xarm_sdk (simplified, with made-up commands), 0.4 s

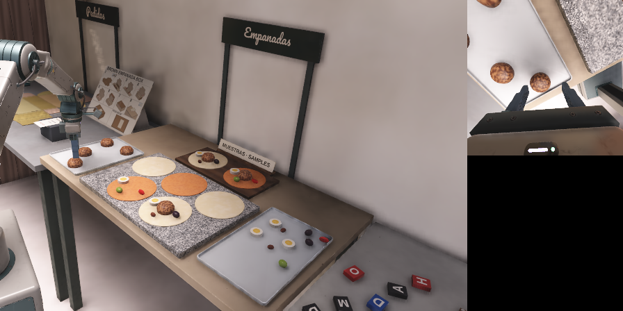R 418 496 890, 0 -1 -100, -28 -96 1, 68. Base. Camera 110 -804 1489, 58 70 -42, 80 -60 9
arm.set_servo_cartesian([417.5, 495.8, 890.0, 179.5, -0.2, -16.2])
arm.set_gripper_position(525)
base.move(0.0, 0.0, 0.0)

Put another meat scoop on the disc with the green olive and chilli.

arm.set_servo_cartesian([413.4, 510.4, 885.5, 179.8, 0.2, -15.4])
